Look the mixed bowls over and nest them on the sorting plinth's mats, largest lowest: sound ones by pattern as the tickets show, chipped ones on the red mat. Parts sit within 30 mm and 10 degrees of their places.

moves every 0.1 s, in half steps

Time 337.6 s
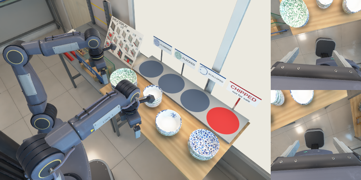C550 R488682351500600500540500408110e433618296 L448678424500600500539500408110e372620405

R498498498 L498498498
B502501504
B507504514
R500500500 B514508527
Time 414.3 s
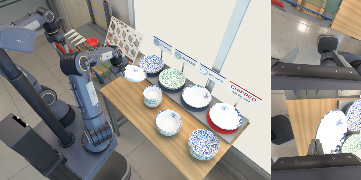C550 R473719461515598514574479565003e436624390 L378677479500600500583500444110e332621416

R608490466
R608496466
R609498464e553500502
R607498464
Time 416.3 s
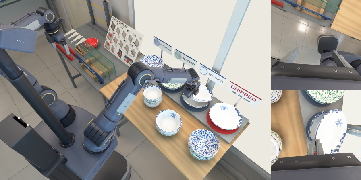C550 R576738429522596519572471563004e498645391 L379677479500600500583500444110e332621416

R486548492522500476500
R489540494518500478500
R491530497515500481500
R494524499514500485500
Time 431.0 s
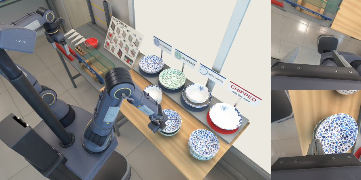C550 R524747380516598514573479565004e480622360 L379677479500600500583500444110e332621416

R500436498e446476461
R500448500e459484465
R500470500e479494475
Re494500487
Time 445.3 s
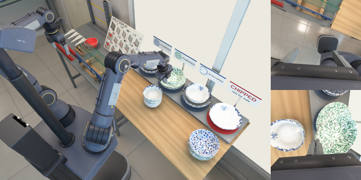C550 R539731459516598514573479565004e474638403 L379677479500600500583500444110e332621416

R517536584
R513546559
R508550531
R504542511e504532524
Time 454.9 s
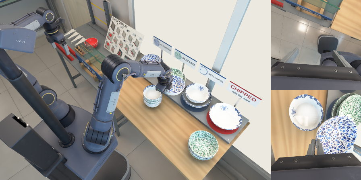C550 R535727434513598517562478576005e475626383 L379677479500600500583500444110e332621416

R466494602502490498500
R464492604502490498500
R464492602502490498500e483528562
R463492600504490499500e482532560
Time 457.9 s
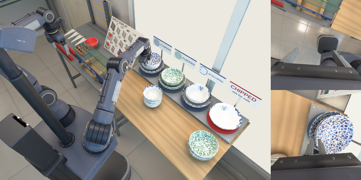C550 R510737505510598520545478586013e469664426 L378677479500600500583500444110e332621416

R519474417500504500500e487420460
R526484398500506500500
R527494393500506500500
R529500393498506500500
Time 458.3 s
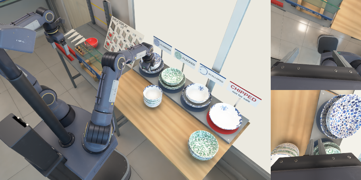C550 R515735484511597519549478584013e468647415 L378677479500600500583500444110e332621416

R529500393498508502500
R528500395498508502500
R527502393498508500500e509460450
R529502393498510500500e508464452
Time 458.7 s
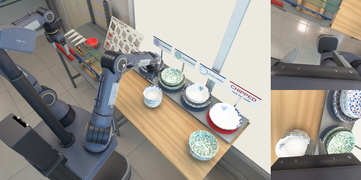C550 R521735461511598518554479581013e471636403 L378677479500600500583500444110e332621416

R529502393500510500500
R530502395500510500500
R529502391498510500500
R527502393498510500500
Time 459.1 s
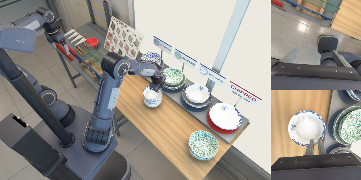C550 R528736438513598517560479577013e474629391 L379677479500600500583500444110e332621416

R529502393498510500500
R528502397498510500500e515484450
R530502395498510500500e513486451
R528502395500510500500e515488448
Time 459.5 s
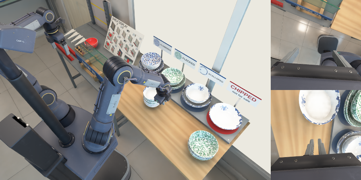C550 R534737416514598515566480572013e478625379 L379677479500600500583500444110e332621416

R528502395500510500500e515490447
R529500393500510500500e515492448
R529502393498510502500
R529502393498510500500
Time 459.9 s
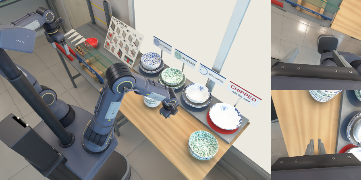C550 R540737396514598515571480568013e481623367 L379677479500600500583500444110e332621416

R528502395498508500500
R527500393500508500500
R528502395500508500500
R529502393498508500500
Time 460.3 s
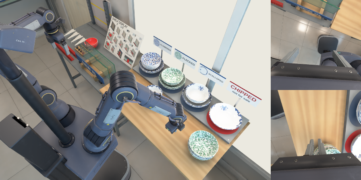C550 R547738370515598513575480563013e484623357 L379677479500600500583500444110e332621416

R528502395498508500500
R528502395500508500500
R528502397500508500500
R523500416e521514492
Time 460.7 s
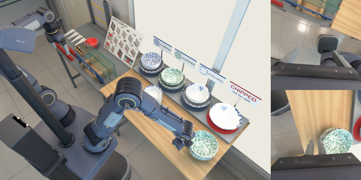C550 R553738348515598512579481559013e489626352 L379677479500600500583500444110e332621416

R516500440500502498500e516510497
R507500470
R500498490
hold
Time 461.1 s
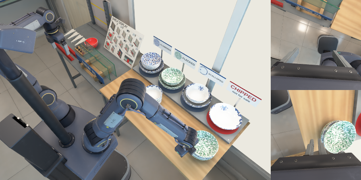C550 R554739343515598512579480558013e491627351 L379677479500600500583500444110e332621416

hold
R518498499
R537500501498502500500
R547512504
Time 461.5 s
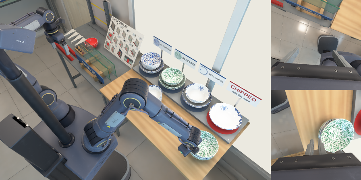C550 R560739343515598511579481558013e493629353 L379677479500600500583500444110e332621416

R547526504
R533536502
R517538503500500500500
R505530503
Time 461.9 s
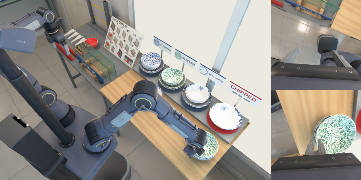C550 R566747344515598511579482558013e502636356 L379677479500600500583500444110e332621416

R502520502
R500512500
R500506500
hold
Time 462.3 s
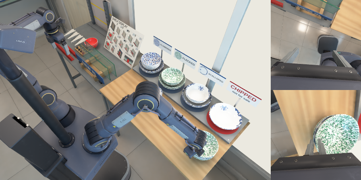C550 R567749344515598511579482558013e504637356 L379677479500600500583500444110e332621416

hold
R498498498500500500487
hold
hold
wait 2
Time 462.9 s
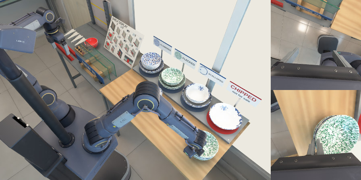C550 R566750345515598511579482558005e504637356 L379677479500600500583500444110e332621416

hold
R500496498
R500486498502502498500
R500470498505502495500
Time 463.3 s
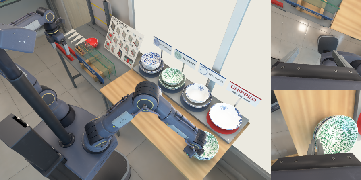C550 R566749345515598511579481558005e504637356 L379677479500600500583500444110e332621416

R499450496
R498436498503500495500
R498434502
R498446500e473480499
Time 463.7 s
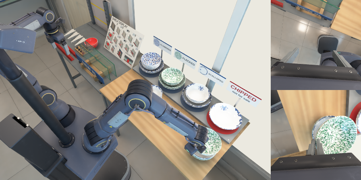C550 R566736344517598513579479558005e497631354 L379677479500600500583500444110e332621416

R500468500e484490501
hold
hold
hold
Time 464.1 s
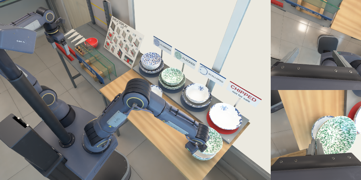C550 R567734344517598513579479558005e496631354 L379677479500600500583500444110e332621416

R511496516501502496500
R527496536501504496500
R545496557502508498500
R560496570502510498500
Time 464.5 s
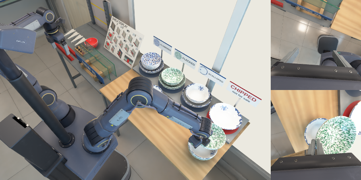C550 R574734353518598512581479554005e498633358 L379677479500600500583500444110e332621416

R566496582503512495500
R566496584503514495500e533540557
R566494585501514496500e533546561
R566496585501514496500
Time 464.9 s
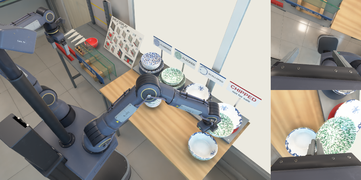C550 R589734372520597510586478545005e506642370 L379677479500600500583500444110e332621416

R568500583503514495500
R565508580504514497500
R565516578502512498500
R560526572501510496500
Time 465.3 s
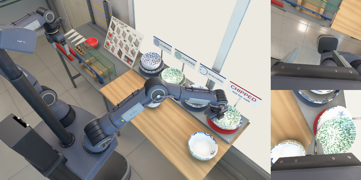C550 R603738389521597508590478537005e514657379 L379677479500600500583500444110e332621416

R546536553501508496500
R530544533
R515538514501502496500
R505528505
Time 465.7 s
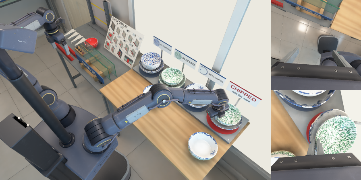C550 R609748396522597508591477533005e520670382 L379677479500600500583500444110e332621416

R500512502
R498506498500500500510
R500500498500500498508
hold
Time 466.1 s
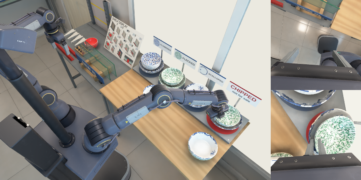C550 R609749396522597508591477534015e521672382 L379677479500600500583500444110e332621416

hold
hold
hold
hold
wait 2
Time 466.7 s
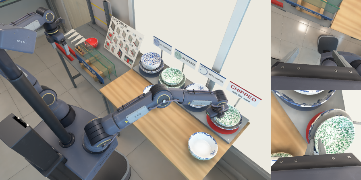C550 R609749396523597508591476534013e521672382 L379677479500600500583500444110e332621416

R491478497
R484458491e485466505
R462458468500496500500e473438499
R439472444500492502500e463418486
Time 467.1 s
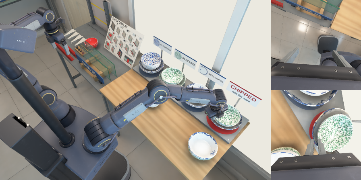C550 R605743393523597508591476534013e517664383 L379677479500600500583500444110e332621416

R426484430500490502500e461416475
R421492425498490502500e461422466
R419498423498488502500e464434460
R419500423499486504500e465442455
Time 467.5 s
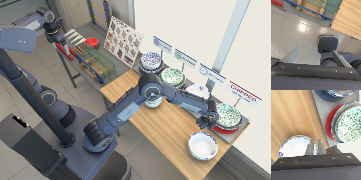C550 R587742375520597510587477543013e508646375 L379677479500600500583500444110e332621416

R421500423499486504500e469450453
R421502425498486502500
R423502425498486502500
R423500425499488504500
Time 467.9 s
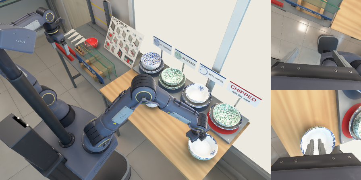C550 R573742361518598511583479551013e501636364 L379677479500600500583500444110e332621416

R421500423499488504500
R426502428498490502500
R438500440500492502500e474480466
R456500457
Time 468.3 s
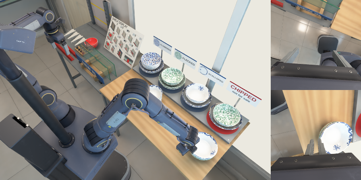C550 R556742345515598512579480558013e494630353 L379677479500600500583500444110e332621416

R475500476
hold
hold
hold
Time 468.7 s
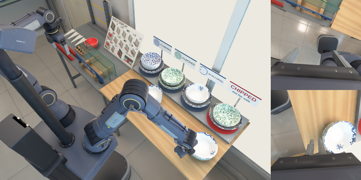C550 R554743343515598512579481558013e493629352 L379677479500600500583500444110e332621416

hold
R518498499
R539500501
R547514502498498500500
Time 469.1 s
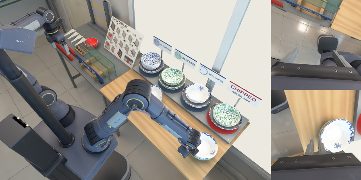C550 R560743343515598512579481558013e496631353 L379677479500600500583500444110e332621416

R549528503
R533536504500500498500
R517538503
R505530503
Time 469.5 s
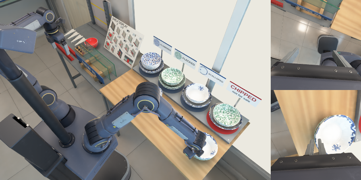C550 R566751344515598511579481558013e504638356 L379677479500600500583500444110e332621416

R502522502
R500512502
R500504498
hold
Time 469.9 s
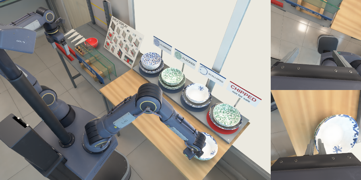C550 R567754344515598511579481558013e506640356 L379677479500600500583500444110e332621416

R498500498
R498498500500500500487
R498498500
hold
hold
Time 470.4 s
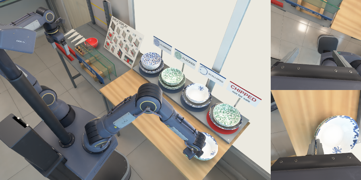C550 R567754345515598511579481559004e506640356 L379677479500600500583500444110e332621416

R500496498
R499486496502502498500
R499472496503502495500
R500452498503500495500
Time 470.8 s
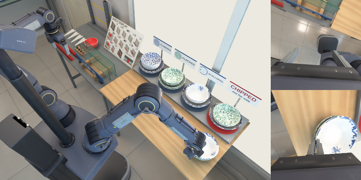C550 R567750344516598512579480558004e505638355 L379677479500600500583500444110e332621416

R498436500503500495500
R498434500
R498446500e473478499
R498466500
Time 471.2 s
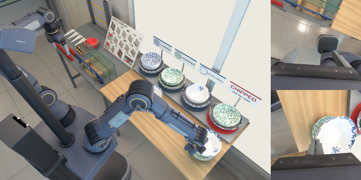C550 R567739344517598512579479558004e498632354 L379677479500600500583500444110e332621416

hold
hold
hold
R501482514
R502470534503500495500
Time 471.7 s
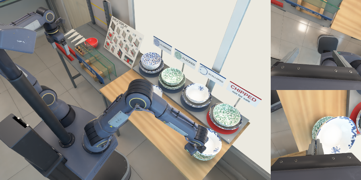C550 R567738345517598512579479558004e497632355 L379677479500600500583500444110e332621416

R506466564
R506470586
R509476604
R509480606
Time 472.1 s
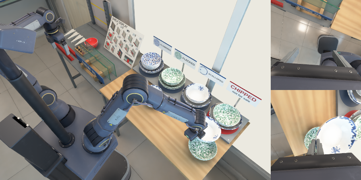C550 R569732363518597513579478558004e494630360 L379677479500600500583500444110e332621416

R510482608e497506551
R509482606
R509484606
R509484606504502497500
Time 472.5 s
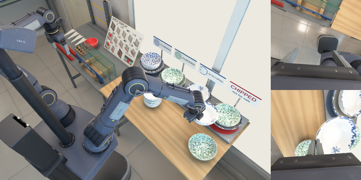C550 R571729386518597513579478558004e493631371 L379677479500600500583500444110e332621416

R510486610
R510488610
R510492608
R509498606e506536566
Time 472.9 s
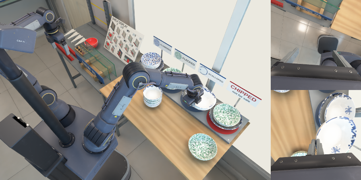C550 R573728410518597513579477557004e494636383 L379677479500600500583500444110e332621416

R509512604e508544568
R509526592e514548556
R506540566
R504548536
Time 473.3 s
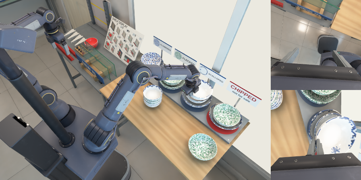C550 R575734430518597513579477557004e497646395 L379677479500600500583500444110e332621416

R503544514
R500530502502502498500
R500516498
R498508498500500500510
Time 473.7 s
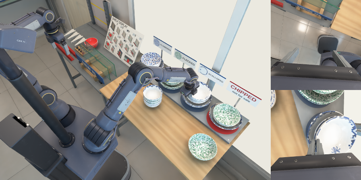C550 R576741432519597514579476556004e499650397 L379677479500600500583500444110e332621416

R500502498500500500509
hold
hold
hold
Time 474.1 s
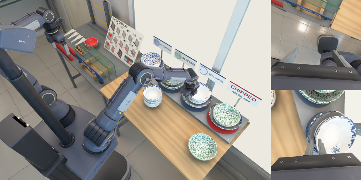C550 R576742432519597514579477556013e499651398 L379677479500600500583500444110e332621416

hold
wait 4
R499498496
hold
hold
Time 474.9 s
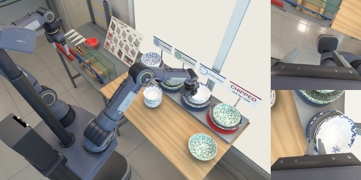C550 R576742432519597514579477556013e499651397 L379677479500600500583500444110e332621416

hold
R493478495
R489458486
R481462453
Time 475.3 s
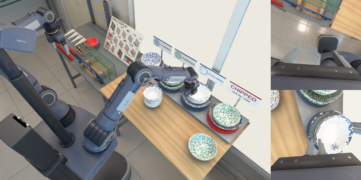C550 R575737430519597514579476556013e498648396 L379677479500600500583500444110e332621416

R476482415
R475500395e489456449
R474510393498500502500
R474514391
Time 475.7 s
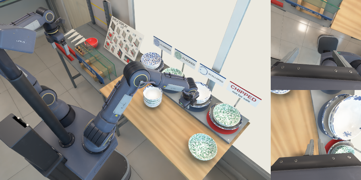C550 R570737410519597514579477556013e495638385 L379677479500600500583500444110e332621416

R474514389
R474514389498498502500
R474514391e501482449
R474516391
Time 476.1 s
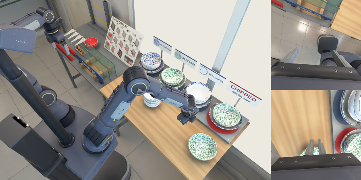C550 R564741384517598513579478557013e495632372 L379677479500600500583500444110e332621416

R474516393498500500500
R474516391498500502500
R474514391498500502500
R476514391
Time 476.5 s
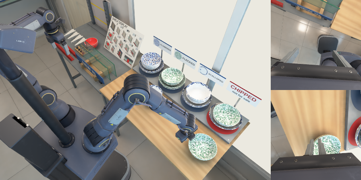C550 R558745360516598512579480558013e495630359 L379677479500600500583500444110e332621416

R475514395e505500460
R478512414498500500500e505502471
R485508438e504504477
R492504465
